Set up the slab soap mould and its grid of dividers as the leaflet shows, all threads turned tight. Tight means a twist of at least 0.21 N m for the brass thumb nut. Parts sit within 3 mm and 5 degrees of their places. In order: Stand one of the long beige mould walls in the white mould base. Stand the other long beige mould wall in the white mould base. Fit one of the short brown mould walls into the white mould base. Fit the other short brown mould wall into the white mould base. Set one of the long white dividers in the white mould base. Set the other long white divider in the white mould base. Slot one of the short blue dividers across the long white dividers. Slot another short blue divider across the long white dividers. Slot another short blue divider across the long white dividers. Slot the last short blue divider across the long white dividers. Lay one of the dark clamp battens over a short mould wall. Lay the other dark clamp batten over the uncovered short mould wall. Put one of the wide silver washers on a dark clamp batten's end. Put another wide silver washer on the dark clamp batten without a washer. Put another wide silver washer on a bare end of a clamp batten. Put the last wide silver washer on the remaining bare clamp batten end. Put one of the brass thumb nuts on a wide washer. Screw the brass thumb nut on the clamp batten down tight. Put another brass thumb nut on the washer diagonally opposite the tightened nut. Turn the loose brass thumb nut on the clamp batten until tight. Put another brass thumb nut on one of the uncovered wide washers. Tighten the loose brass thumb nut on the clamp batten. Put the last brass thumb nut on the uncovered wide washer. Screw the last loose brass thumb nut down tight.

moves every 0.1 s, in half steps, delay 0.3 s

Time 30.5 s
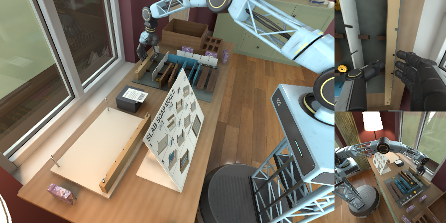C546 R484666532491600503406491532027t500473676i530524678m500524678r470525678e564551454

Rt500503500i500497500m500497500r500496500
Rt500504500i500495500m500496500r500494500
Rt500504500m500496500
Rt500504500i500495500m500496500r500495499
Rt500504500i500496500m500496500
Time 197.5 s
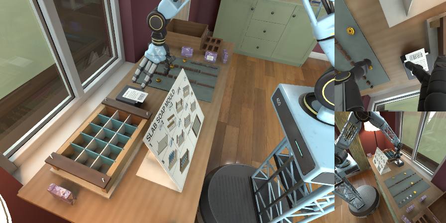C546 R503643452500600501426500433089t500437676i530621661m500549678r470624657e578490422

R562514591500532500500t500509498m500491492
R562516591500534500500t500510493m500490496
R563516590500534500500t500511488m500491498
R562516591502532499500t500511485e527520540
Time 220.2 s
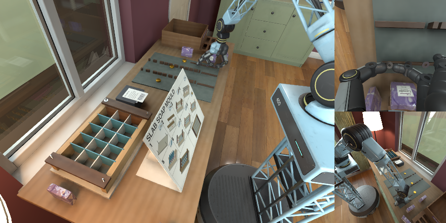C546 R599675534500600500406500535012t500480658i530611667m500515660r470611667e619515465

R453422452499492498500i500494504r500495503
R432444435499490498500
R421468423500488500500
R419484419500488500500
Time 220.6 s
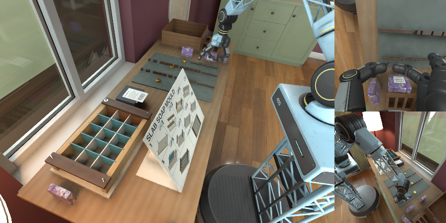C546 R594659529499600500405499531012t500480658i530603672m500515660r470604672e619502457

R417490416500488500500
R417490416497486499500
R417490416497486499500
R418490418498486501500
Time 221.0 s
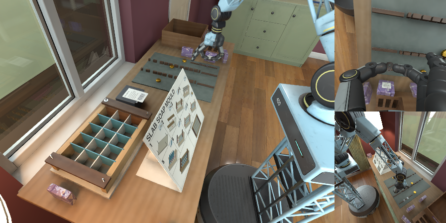C546 R578654512499600501403499523012t500480658i530600674m500515660r470601674e610494447

R417492416500486500500
R418490418500486500500
R417490416498484501500
R420490417498484501500
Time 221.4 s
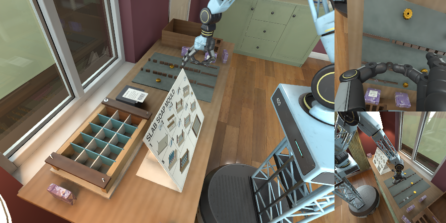C546 R561653495500600501401500513012t500480658i530600674m500515660r470601674e601490438

R418490418500484500500
R416490419500484500500
R417492416498484501500
R420492417498484501500
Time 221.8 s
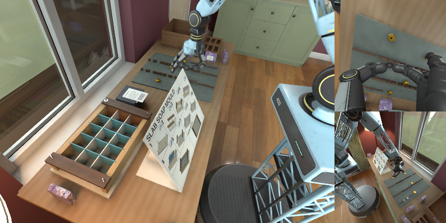C546 R544650477499600500400499501012t500480658i530600674m500515660r470601674e592487429

R418490418500484500500
R417490416500482500500
R417490416500482500500
R418490418500482500500
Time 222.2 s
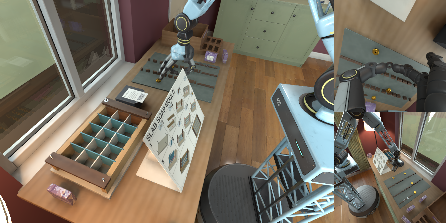C546 R527649460499600500401499490012t500480658i530600674m500515660r470601674e583486421

R418490418498484501500
R418490418498484501500
R418490418500482500500
R417490416500482500500
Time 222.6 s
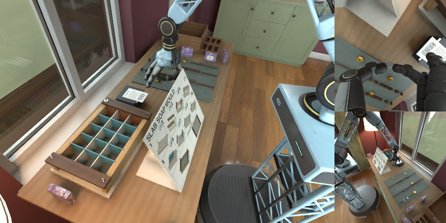C546 R510647442500600500403500477012t500480658i530600674m500515660r470601674e575486412

R419492415500482500500
R419490419499484503500
R418490418499484503500
R418490418500482500500
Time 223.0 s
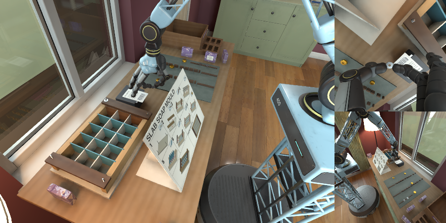C546 R493645425500600500406500465012t500480658i530600674m500515660r470601674e566488404

R420492417500482500500
R418490418501484502500
R418490418501484502500
R417490416500484500500
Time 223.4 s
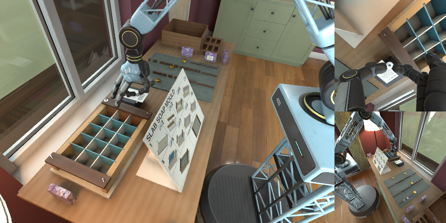C546 R478643410500600500411500455012t500480658i530600674m500515660r470601674e560491398

R418490418498484501500
R419490419498484501500
R420490417499484503500
R417490416501486502500
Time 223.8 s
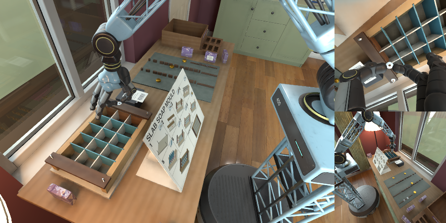C546 R458641390500600500418500443012t500480658i530600674m500515660r470601674e549499388

R418490418501486502500
R419492419500486500500
R419492419498486501500
R418490418499488503500
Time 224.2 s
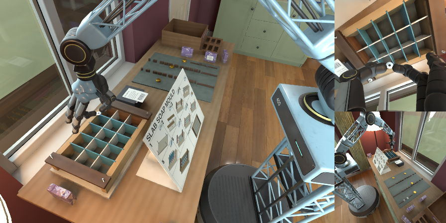C546 R441639373500600500424500435012t500480658i530600674m500515660r470601674e540508380

R419492415499488503500
R419496415501488502500
R421510423501488502500
R431534433501490502500
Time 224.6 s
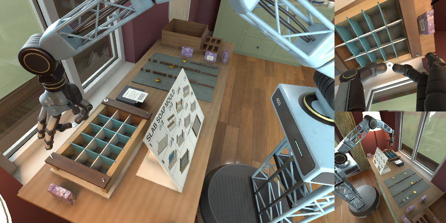C546 R424637355499600500431499428012t500480658i530600674m500515660r470601674e530521370

R448552448498492501500
R470558470498494501500
R485548488499496503500
R496530501
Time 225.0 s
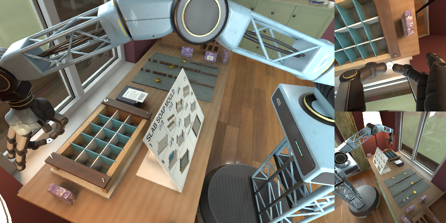C546 R410642341500600500436500423012t500480658i530600674m500515660r470601674e521544358

R498514501501498502500
R500506500
R502502499
hold
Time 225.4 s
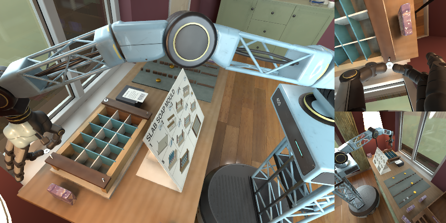C546 R408650339499600500438499421012t500480658i530600674m500515660r470601674e519550356

hold
R498500501
R498506501
R501510502
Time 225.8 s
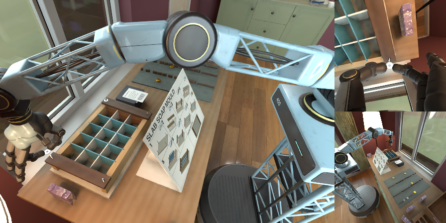C546 R409650339499600500438500421012t500480658i530600674m500515660r470601674e520550356

R501512502
R499510503
R499512503
R501512502
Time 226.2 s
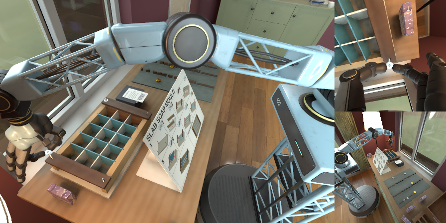C546 R409652339499600500438499421012t500480658i530600674m500515660r470601674e519551356

R501510502
R500510500499500498500
R500510500
R500512500
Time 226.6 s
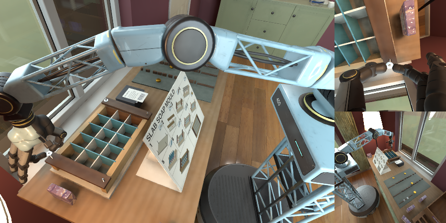C546 R409654340499600500438499421012t500480658i530600674m500515660r470601674e519552357

R500512500
R500512500
R500512500
R500510500
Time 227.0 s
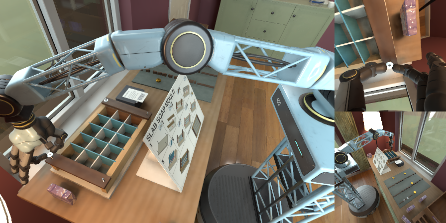C546 R408657340500600499438500421012t500480658i530600674m500515660r470601674e519555356

R500510500
R500512500
R500510500
hold
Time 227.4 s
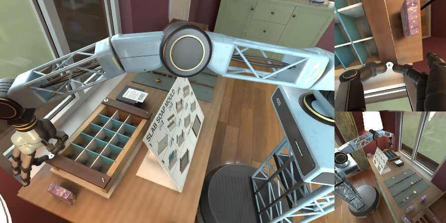C546 R408659340500600500438500421012t500480658i530600674m500515660r470601674e518556356

hold
Rm500496498r500499500
Rt500501499m500498499
Rt500499500m500501500r500501500
R501502502r500501500
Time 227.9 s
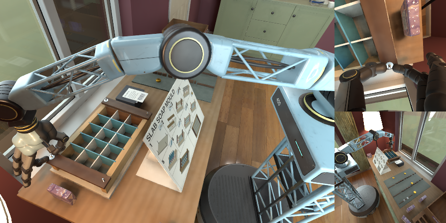C546 R408660340500600500438500421012t500480658i530600674m500515660r470601674e518558356

Rt500498500m500501500
Rm500502500
Rt500496500m500503500
Rt500492501i500506497m500509500r500505497
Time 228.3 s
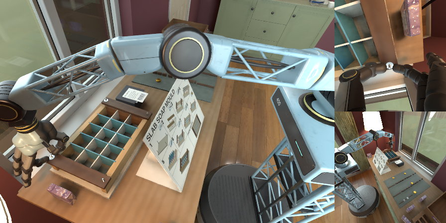C546 R408660340500600500438500421013t500480658i530600674m500516660r470602674e518558356

Rt500492501i500515491m500509500r500514491
Rt500493501i500516490r500515490
Ri500515489m500501500r500514490
Ri500508494r500511491
R500500500i500505495
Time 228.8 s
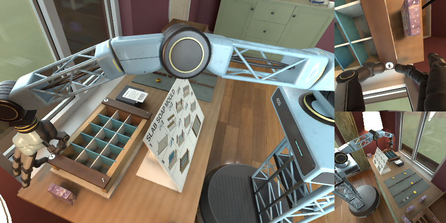C546 R408660340500600500438500421027t500473657i530610669m500524660r470610669e518558356

Rt500501500i500505495r500505495
Rt500505500i500503498m500497499r500501499
R500498500t500508498i500495504m500492497r500495505
Rt500510496i500492506m500487494r500493506
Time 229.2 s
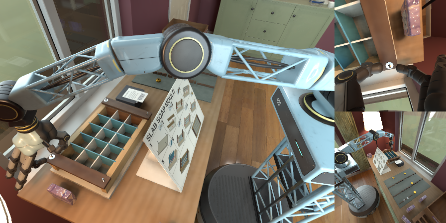C546 R408660340500600500438500421030t500471658i530620661m500524660r470622659e518558356

R500488500t500500501i500503498m500502501r500502498
R502476499t500497502
R503454501500502500500m500508504r500508493
R505436504
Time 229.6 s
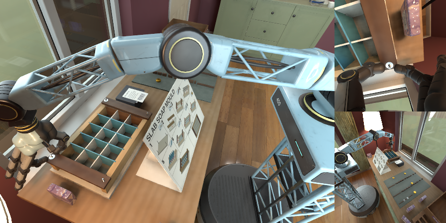C546 R408660340500600500438500421013t500478655i530617663m500515656r470618663e518557356

R520426523500506500500r500503497e515428533
R538426542500508500500i500502498r500505496e527400551
R556444566500510500500e537390562
R570470576500510500500
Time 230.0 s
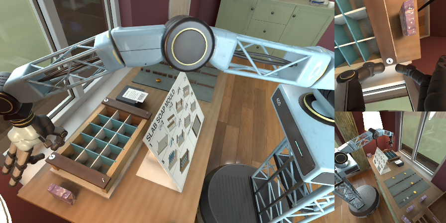C546 R409650340500600500437500422025t500475658i530623658m500523660r470621660e520547359

R578494583499512498500
R579502584499512498500r500502498
R580506586501512497500
R579506584501514497500
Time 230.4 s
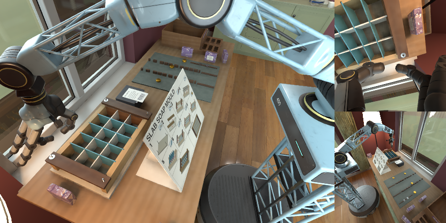C546 R421641354499600500432499427026t500474658i530623659m500523660r470623658e529524372

R576506584499514498500
R577506586500514500500
R577506586500514500500
R579506584501514497500
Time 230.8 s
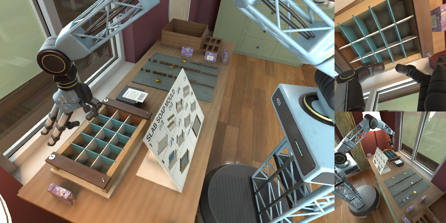C546 R438642372499600500425500434026t500474658i530623659m500523660r470623659e538511383

R579506584501516497500
R576506584500516500500
R578506583500516500500
R579506584499516498500
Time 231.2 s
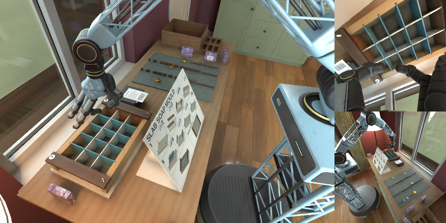C546 R454643390500600500419500442026t500474658i530623659m500523660r470623659e547502391

R577506586501516497500
R577506586501516497500
R579506584500516500500
R576508584500516500500
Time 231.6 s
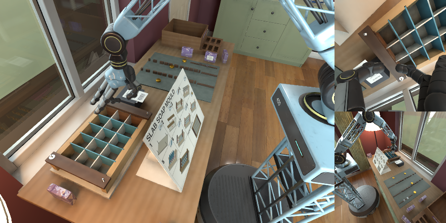C546 R470645407499600500412499452026t500474658i530623659m500523660r470623659e556496399

R554504558500512500500e528490531
hold
R502500499
hold
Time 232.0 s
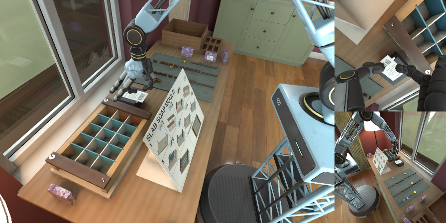C546 R486646425499600500407499462026t500474658i530623659m500523660r470623659e564492407

R502500503
R525502529502506499500
R556506561500512500500
R575506582500516500500
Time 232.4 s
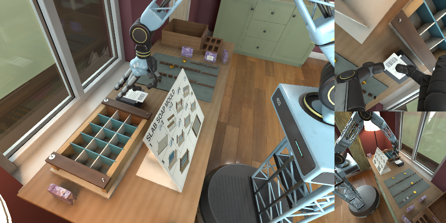C546 R487646426499600500407499463026t500474658i530623659m500523660r470623659e564492407

R581506588500518500500
R578506583500518500500
R578506583499516498500
R580506586499516498500
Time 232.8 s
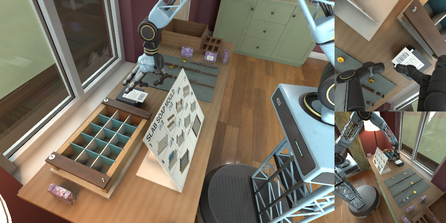C546 R498647439499600500404500472026t500474658i530623659m500523660r470623659e571490413

R579506584500516500500
R578506583500518500500
R579506584502518499500
R580508586502516499500
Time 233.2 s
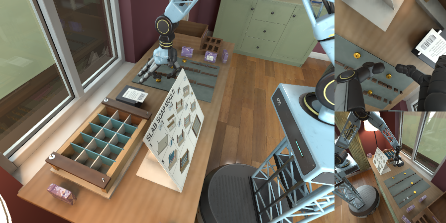C546 R514649456500600500401500483026t500474658i530623659m500523660r470623659e579489422

R579506584500516500500
R579506584500516500500
R579506584500516500500
R578506583502516499500
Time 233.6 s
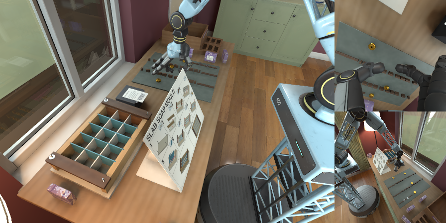C546 R531650474500600500400500496026t500474658i530623659m500523660r470623659e588490430

R577504586502514499500
R577506586500514500500
R579508584500514500500
R579506584500514500500
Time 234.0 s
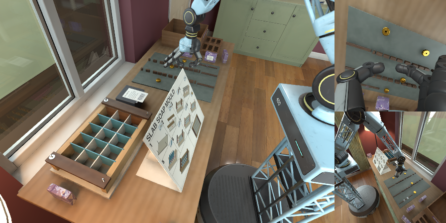C546 R547651492500600500400500507026t500474658i530623659m500523660r470623659e596492438

R578504583502514499500
R579506582502514499500
R579508584500512500500
R576512584501512502500
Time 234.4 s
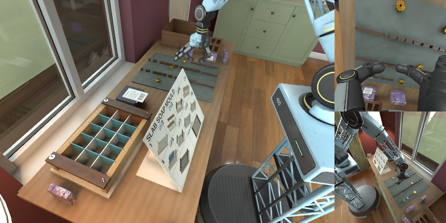C546 R563652510500600500402500517026t500474658i530623659m500523660r470623659e605496447

R575522579500512500500
R563544568502510499500
R549566554502508499500
R530570533502506499500
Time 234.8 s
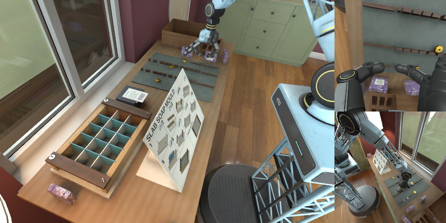C546 R579655528499600500404500526026t500474658i530623659m500523660r470623659e613503456

R515558514503504501500
R504536502503502501500
R502518499
R498506501
